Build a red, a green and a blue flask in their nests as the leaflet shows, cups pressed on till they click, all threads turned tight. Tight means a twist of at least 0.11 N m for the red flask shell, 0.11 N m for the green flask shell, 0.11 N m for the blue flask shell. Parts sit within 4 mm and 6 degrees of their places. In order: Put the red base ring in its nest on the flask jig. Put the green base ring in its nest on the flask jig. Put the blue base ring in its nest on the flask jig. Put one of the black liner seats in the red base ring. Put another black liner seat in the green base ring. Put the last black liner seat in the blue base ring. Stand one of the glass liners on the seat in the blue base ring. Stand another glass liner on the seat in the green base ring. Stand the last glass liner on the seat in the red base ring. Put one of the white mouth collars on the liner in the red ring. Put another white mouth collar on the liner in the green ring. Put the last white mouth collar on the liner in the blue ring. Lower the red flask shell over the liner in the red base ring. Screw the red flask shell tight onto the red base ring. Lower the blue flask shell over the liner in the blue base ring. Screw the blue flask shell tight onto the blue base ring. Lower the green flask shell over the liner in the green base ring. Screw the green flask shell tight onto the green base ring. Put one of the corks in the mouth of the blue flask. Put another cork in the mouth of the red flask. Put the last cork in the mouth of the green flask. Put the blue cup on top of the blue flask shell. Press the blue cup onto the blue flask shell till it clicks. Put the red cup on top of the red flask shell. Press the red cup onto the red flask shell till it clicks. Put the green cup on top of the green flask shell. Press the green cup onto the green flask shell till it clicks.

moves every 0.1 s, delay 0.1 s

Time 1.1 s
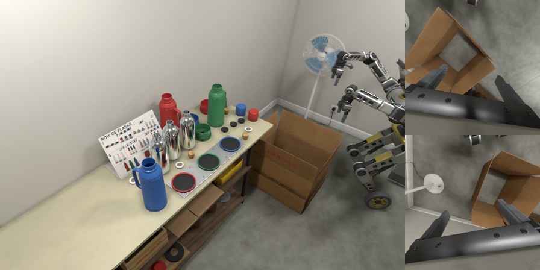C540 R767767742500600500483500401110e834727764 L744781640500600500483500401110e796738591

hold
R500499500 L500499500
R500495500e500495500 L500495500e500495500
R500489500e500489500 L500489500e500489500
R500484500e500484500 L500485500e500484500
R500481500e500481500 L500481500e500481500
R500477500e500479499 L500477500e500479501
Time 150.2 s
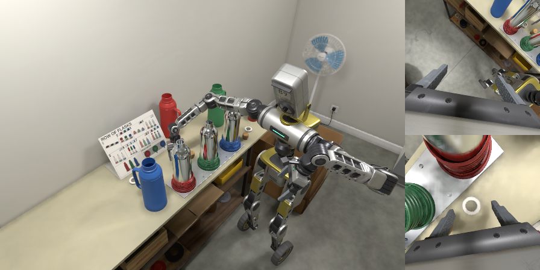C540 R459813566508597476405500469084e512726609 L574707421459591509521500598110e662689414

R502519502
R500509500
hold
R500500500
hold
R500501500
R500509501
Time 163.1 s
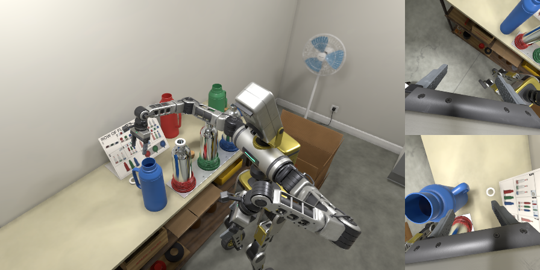C540 R411751520482596479427501569084e478712573 L520707384460591514534500594110e605689364

R478544519499510502500
R480546516498510503500
R481547513497510504500
R482548510497510505500
R483549508496510506500
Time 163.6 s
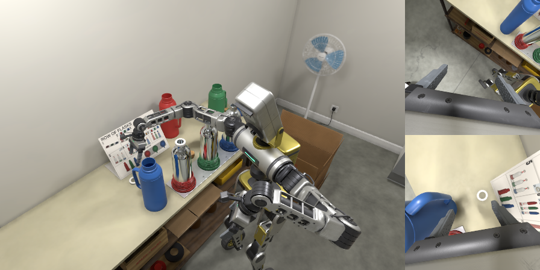C540 R400775529474594480441501581084e478719573 L520707384460591514534500594110e605689364

R484549506496510507500
R485549506495511509500e497513495
R485550505495512510500e499515494
R487549504495512510500
R491546502496511510500
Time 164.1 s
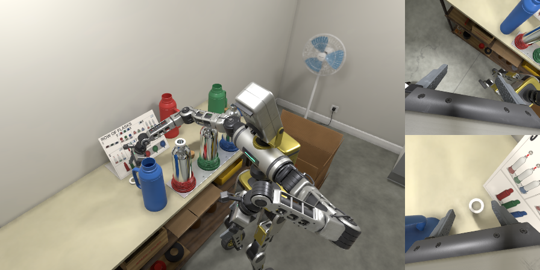C540 R391802533456588480459500591084e478727571 L520707384460591514533500594110e605689364

R494541500497509509500
R497531499498505505500
R499520499499502502500
R500509499
hold
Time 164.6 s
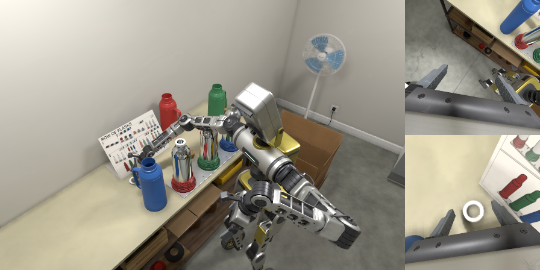C540 R389819534446582482469500595084e477736565 L519707384460591514534500594110e605689364

hold
R500509499
R500517498
R500519498
R500515499
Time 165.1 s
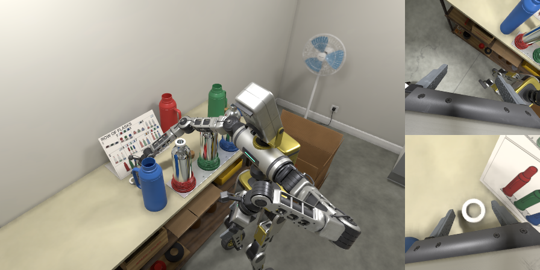C540 R389824533446582482469500595084e476739563 L519707384460591514534500594110e605689364

hold
R500502501
R500500500
R500500500500500500460
R500500499500500500460
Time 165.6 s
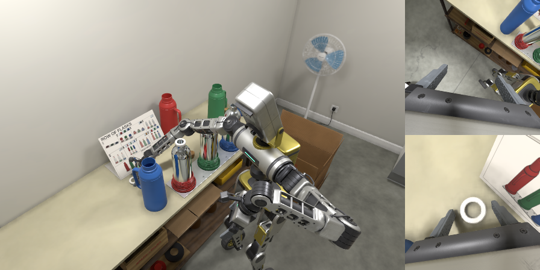C540 R389827533446582482469500595081e476741561 L520707384460591514534500594110e605689364

R500500499500500500460
R500500499500500500490
R500500500500500500490
R500500500500500500490
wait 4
R500488500
R500474500
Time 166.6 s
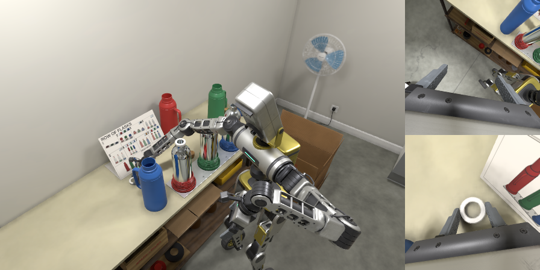C540 R389827533445582482469500595056e476741561 L520707384460591514534500594110e605689364

R499460501
R499453499
R499448496499497500500
R500447493499493500500
R501446490500488499500
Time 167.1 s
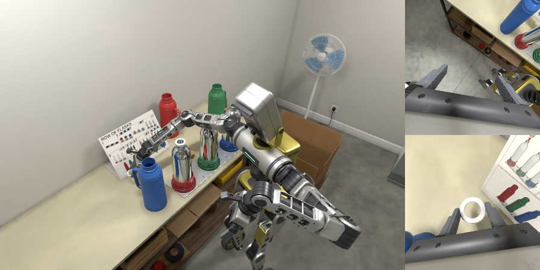C540 R389806532445582481467500595056e478730570 L519707384460591514534500594110e605689364

R501446486500485499500
R502447483500483500500e501482505
R505448481500482500500e499484502
R507449479500482500500
R510452475500483500500
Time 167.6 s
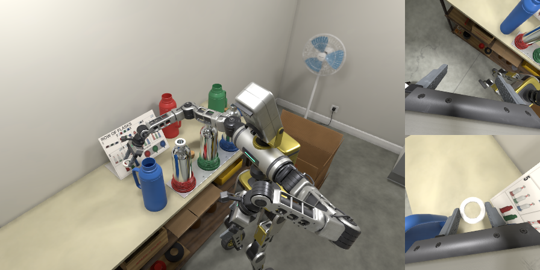C540 R390777525453582468443500582056e480721575 L519707384460591514534500594110e605688364

R513454472499483500500
R517455470500482500500
R521458468500482500500
R525462466500482500500
R528467464500482499500
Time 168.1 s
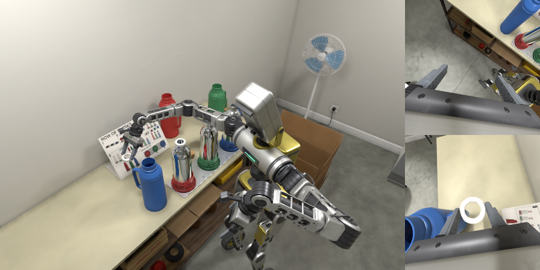C540 R398752510466582454419500559056e478716573 L520707384460591514533500594110e605688364

R531471463500482499500
R534475463499482500500
R537478464499482500500
R536482466500483500500e494492489
R533487469500484500500
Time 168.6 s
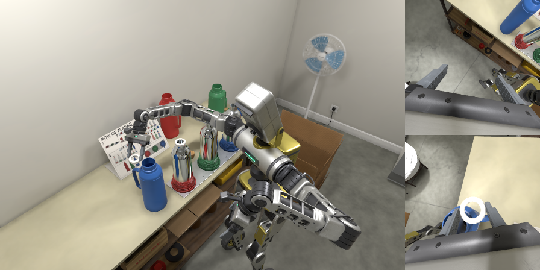C540 R415737490483582445404500529056e475713568 L520707384460591514534500594110e605688364

R525491477500488499500
R517495486500492499500
R509498493
hold
hold
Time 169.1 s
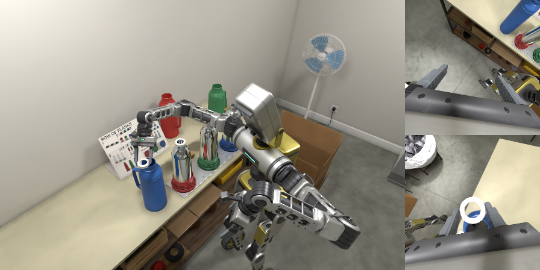C540 R427732479494582443401500510056e473711564 L519707384460591514534500594110e605689364

hold
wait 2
B500500497
B500500490
B500500482
B500500474
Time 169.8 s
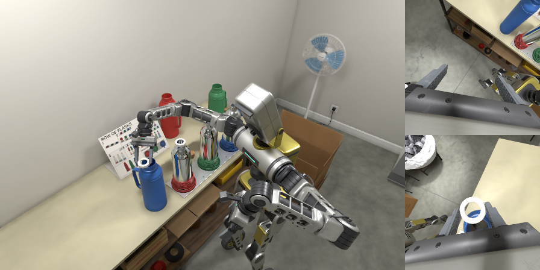C540 R427732481494582443401500512056e474711565 L518707384460591515535500594110e604689364

R500500501 B500500467
B500500461
R500500501 L499500501 B500500455
R500500501 B500500448
B500500442
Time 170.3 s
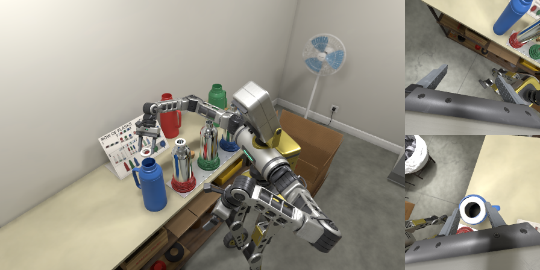C540 R428732501486582444403500524056e485711578 L505707393463591520547500588110e587689362

B500500437
B500500432
B500500428
R500500501 B500500425
B500500422
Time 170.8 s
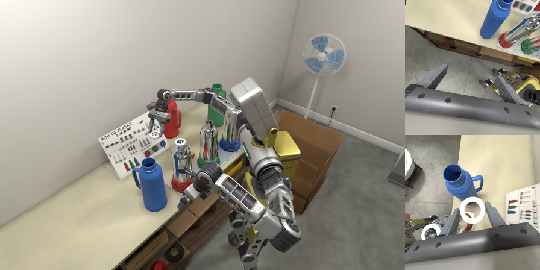C540 R435732536473582449412500547056e510711598 L484707413469591528567500575110e557689363

B500500419
B500500417
L500500501 B500500416
B500500416
B500500416
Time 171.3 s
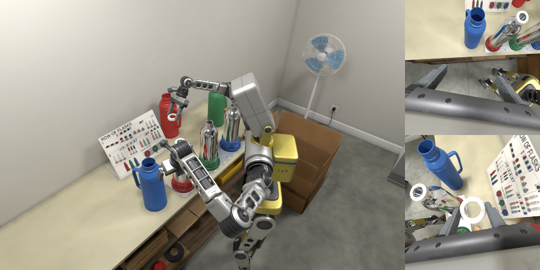C540 R454732573460582458428500569056e546711613 L468707441477591536584500554110e520689375

B500500417
B500500419
B500500422
B500500424
B500500427
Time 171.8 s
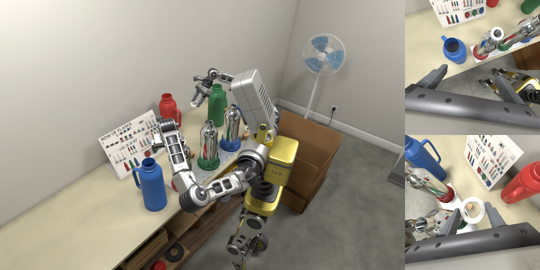C540 R490732610449582474455500589056e586711617 L459707481491591541597500522110e488689398

B500500432
B500500437
L499500499 B500500442
B500500447
B500500453
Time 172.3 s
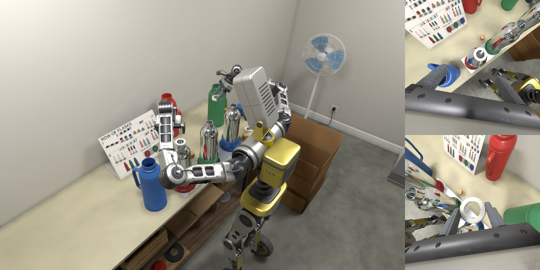C540 R523732627444582488479500598056e618711610 L461707510501591542600500497110e469689423

R499500499 L500500499 B500500460
B500500467
B500500474
B500500481
R499500500 B500500489
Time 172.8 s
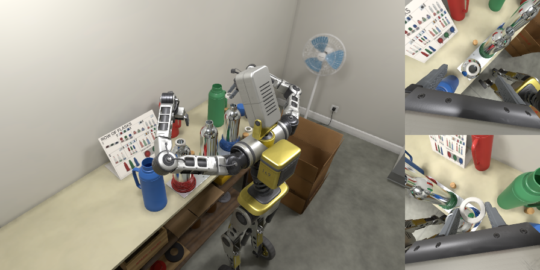C540 R544732633443582496493500600056e635711603 L465707527507591542599500483110e461689439

L500500499
hold
hold
hold
R499500498
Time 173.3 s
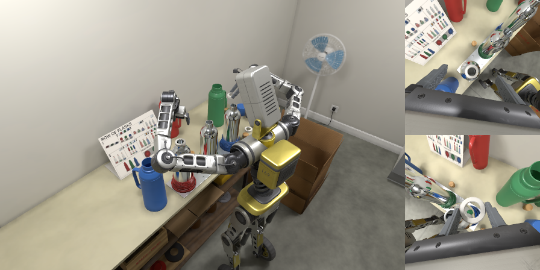C540 R546732634443582497495500600056e637711602 L466707528508591542598500481110e460689441

R493499489500497500500
R486498478500493500500
R479497465500490500500
R474496456500489500500
R472496453500488500500
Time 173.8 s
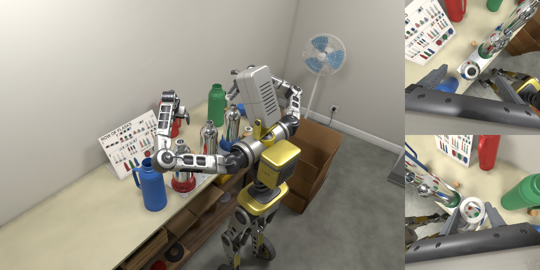C540 R541732625443582492486500599056e635711603 L466707529508591541598500481110e460689441

R471496453500488500500
R471496453500492500500
R472496454e477491503
R472497454500499501500e477490502
R471497454500499501500e473490501
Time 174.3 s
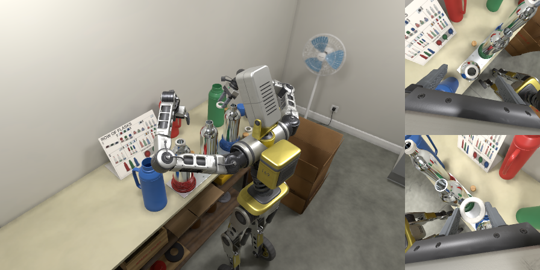C540 R525730600446582483471500596056e623708605 L466707529508591541598500481110e460689441

R471498455
R472499456500499500500
R477506462
R482512470500499501500
R491515483
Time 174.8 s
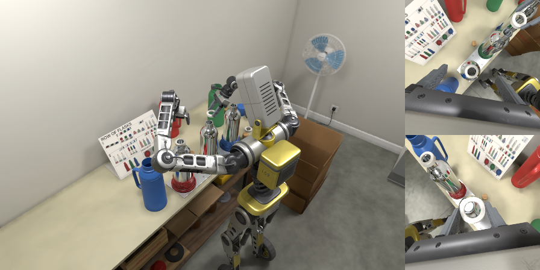C540 R510730576446582483469500595056e607704605 L466707528508591542598500481110e460689441

R497514495
R500510500
R501506501
hold
R500500500
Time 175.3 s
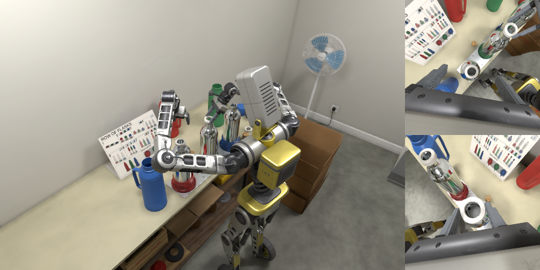C540 R508736572445582482469500595056e605706605 L466707529508591541598500481110e460689441

hold
hold
R500505500500500499500
R501510500
R501511500
R500509500
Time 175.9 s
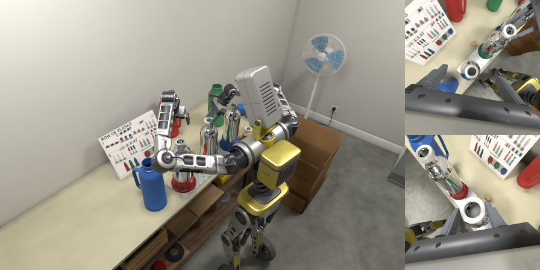C540 R508739572446582482469500595056e604707606 L466707529508591542598500481110e460689441

R500505500
hold
hold
R500501500
R500503500
hold
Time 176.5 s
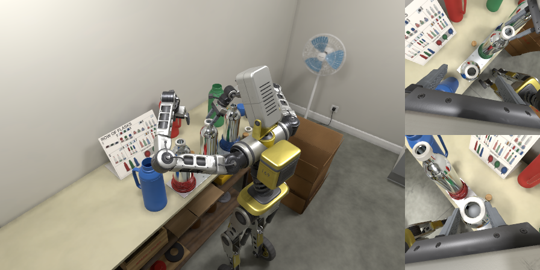C540 R508741572446582482469500595056e605708606 L466707529508591542598500481110e460689441

R500501500500500500518
hold
hold
hold
R500498500
R500488500
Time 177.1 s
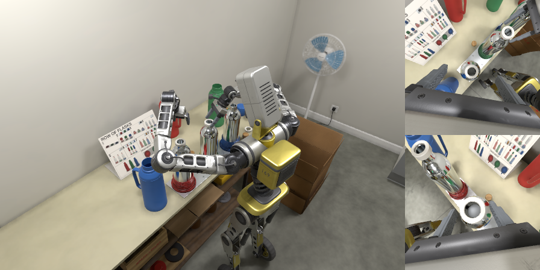C540 R508741572446582482469500595074e605708606 L466707529508591542598500481110e460689441

R503477503500499499510
R516475513501499495500
R531480525503499492500
R542487532504503489500e527486499
R546493533504508488500
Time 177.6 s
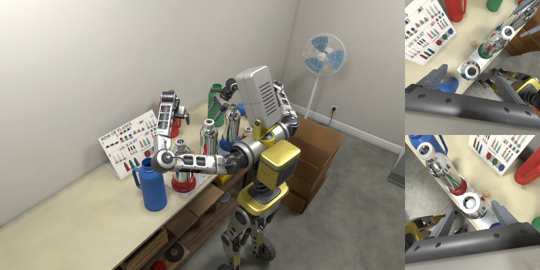C540 R515732578451586484468500595084e609704605 L466707528508591542598500481110e460689441

R547498532503511487500
R548502532502512487500
R548505532502512488500
R548509532502513489500
R545514532501513490500
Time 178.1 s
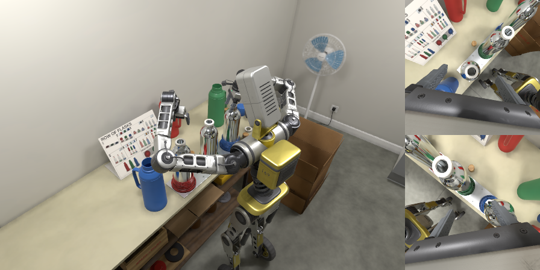C540 R540731595470595495486501599084e625701604 L466707529508591542598500481110e460689441

R543519533501512490500
R539524533500512491500e524508494
R536528533500513493500e523508493
R532532533500513494500
R528535532500513495500
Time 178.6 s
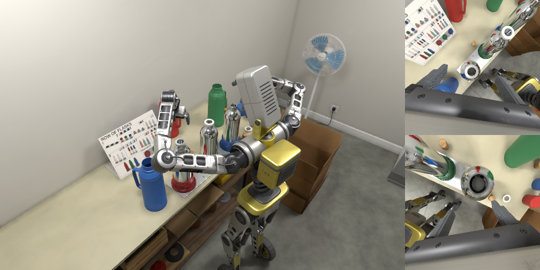C540 R563742612485599501509500600084e640706601 L466707529508591542598500481110e460689441

R524537531499514496500
R521540531500514498500
R518541531500514499500
R516542530500514500500
R514543529501514501500
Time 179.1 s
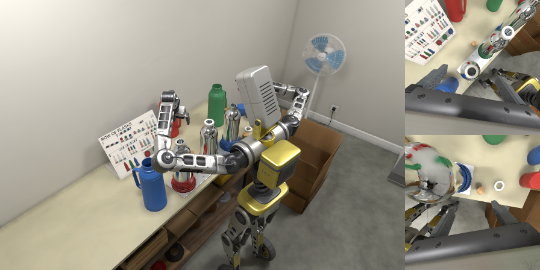C540 R576762629491600503534501594084e646713598 L466707528508591542598500481110e460689441

R513544529502515501500
R511544529502515502500
R510545529502515503500
R509545529503515504500e493509503
R508545529504515504500
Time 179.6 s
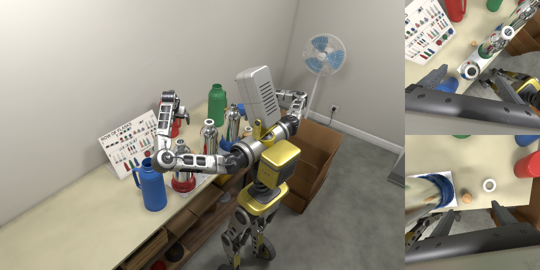C540 R583786645490599507559500581084e645719599 L466707529508591542598500481110e460689441

R507546528505515505500
R506546527505516505500
R505543525505515504500
R503539521505513503500
R501530512503508502500
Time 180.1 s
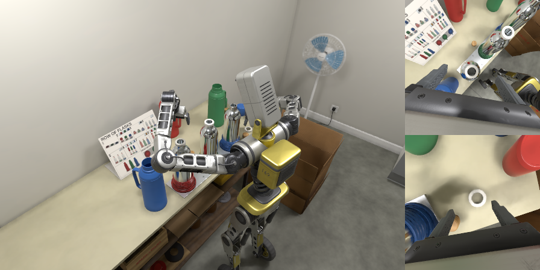C540 R587811660486597518579500561084e638727601 L466707529508591542598500481110e460689441

R499520504
R498509501
R498503500501500501500
hold
hold
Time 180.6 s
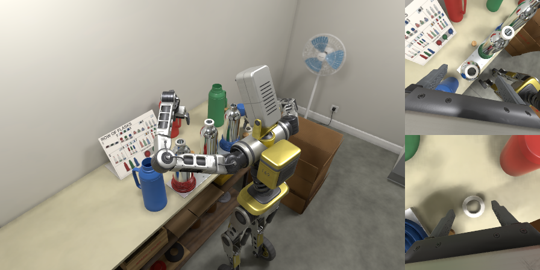C540 R588821663486597521583500555084e634732601 L466707529508591542598500481110e460689441

R500508500
R500516501
R500518501
R500514500
R500507500
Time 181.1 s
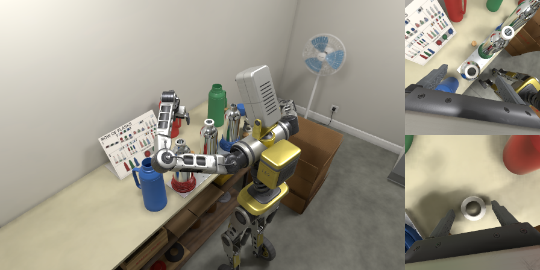C540 R588826663486597521583500555084e632735601 L466707529508591541598500481110e460689441

hold
R500500500
R500500500500500500460
R500500500500500500460
R500500500500500500460
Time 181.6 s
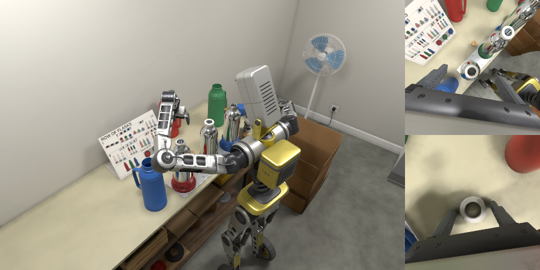C540 R588828663485597522583500555063e631737601 L466707529508591542598500481110e460689441

R500500500500500500490
R500500500500500500490
R500500500500500500490
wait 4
R500487500
R499474500
R496462496500498500500
R492455491499496500500
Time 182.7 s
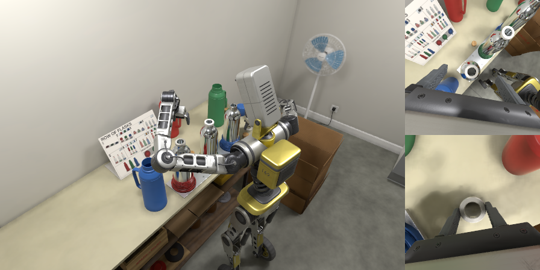C540 R588822663485596522583500555058e634733601 L466707529508591541598500481110e460689441

R489450488499492500500
R487449486500488500500
R486449485500485500500e512480498
R485449485499484500500e510481497
R485449484499483500500e507484498
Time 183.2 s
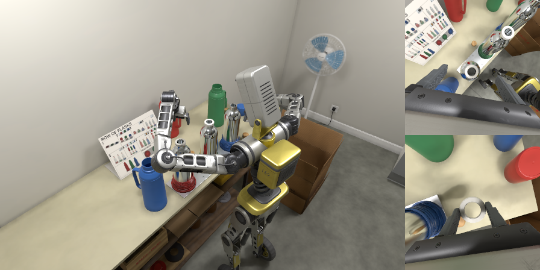C540 R582796657482596519573500569058e643722600 L466707529508591541598500481110e460689441

R485449483500483500500
R484449482500484500500
R483450481499485499500
R482451481499486500500
R482452480500487500500
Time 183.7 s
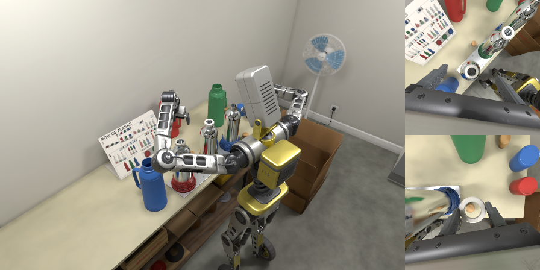C540 R573768648477597513549500587058e645715599 L466707529508591541598500481110e460689441

R481453478500488500500
R480454476499489500500
R478457474499490500500e486484504
R476460472500490500500e484483504
R473464468500490500500e481483504
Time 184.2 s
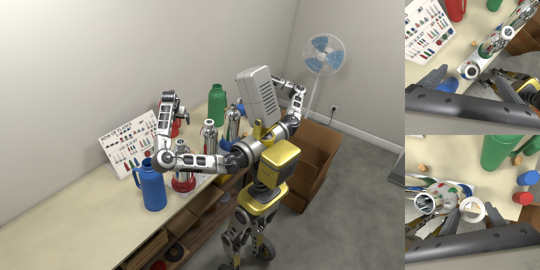C540 R563743635475597507529500596058e640708601 L466707529508591541598500481110e460689441

R471471465499492500500
R473487468
R478502474500501500500
R487511485
R495513495
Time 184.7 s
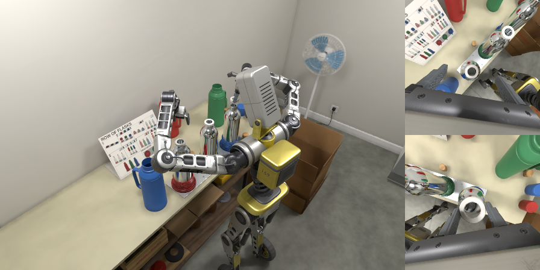C540 R549732619475597505519500598058e630702603 L466707528508591542598500481110e460689441

R500510500
R501506501
hold
hold
hold
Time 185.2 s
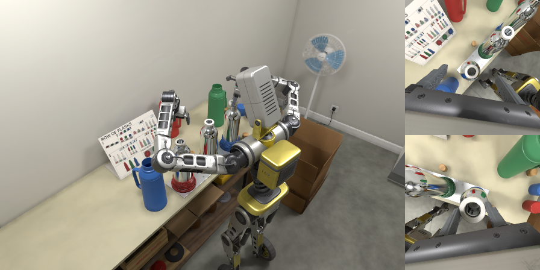C540 R548737618475597505520500598058e630703603 L466707529508591542598500481110e460689441

R501504500
R502508500
R501511500
R501511500
R500507500
hold
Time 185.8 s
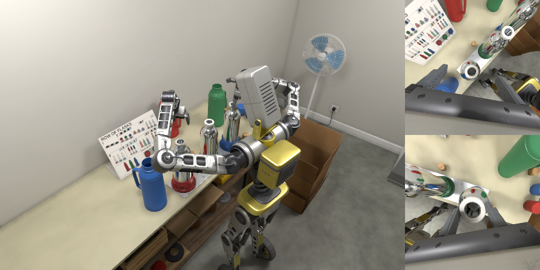C540 R548741618475597505520500598058e631705603 L466707529508591542598500481110e460689441

hold
R500502500
R500503500
hold
R500501500500500500516
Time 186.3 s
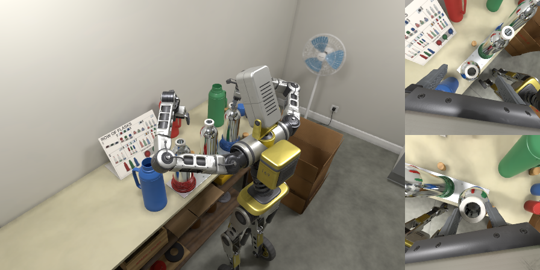C540 R548742618474597505520500598058e631705603 L466707529508591542598500481110e460689441

hold
hold
hold
R500498500
R500488500500501501500
R501477504501502501528
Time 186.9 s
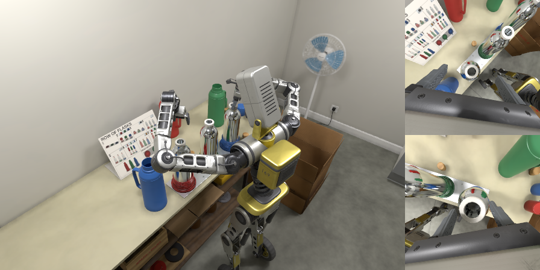C540 R548741618475597505520500598074e631705603 L466707529508591542598500481110e460689441

R506474520501507503500
R512479538501513506500
R515486550502516507500
R515491553503516507500
R514495551504514507500e507500498
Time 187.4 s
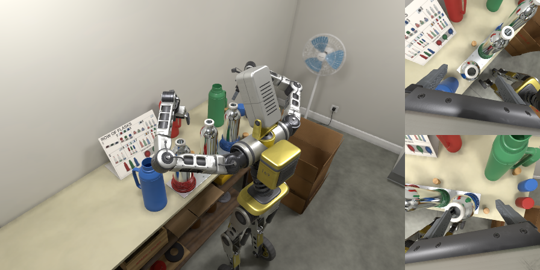C540 R553731634468594513539500592102e634704602 L466707529508591542598500481110e460689441

R512498546504512506500
R510500534503510504500
R506501522502507503500
R503500511
R501500504
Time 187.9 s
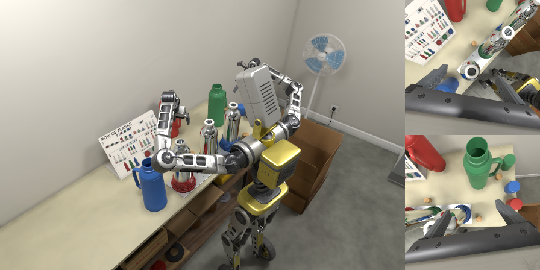C540 R559730653463590524555500584102e635704602 L466707529508591542598500481110e460689441

hold
hold
B500500501
B500500506
B500500517
B500500530
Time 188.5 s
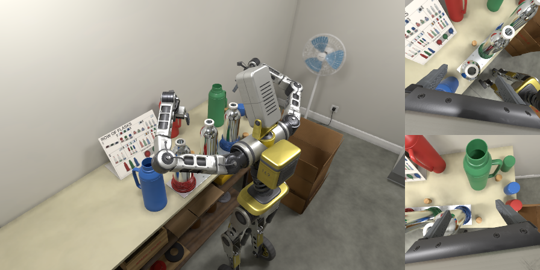C540 R557730653463590523554500584102e635704602 L466707527507591542598500482110e460689440

R498500499 L499500499 B500500542
B500500552
R498500499 L500500499 B500500560
L500500499 B500500567
B500500573
